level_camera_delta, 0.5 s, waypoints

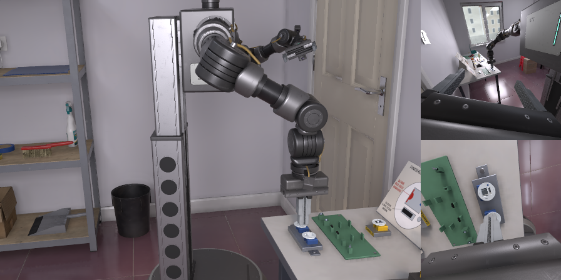R 225 543 1083, 0 100 -1, -99 0 -15, 3. L 355 209 1889, -18 7 -98, -91 36 19, 110. Base. Camera 588, -1 29 96, 100 3 0

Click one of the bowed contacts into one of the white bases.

R500504500500500500497 L500500500 B500500500
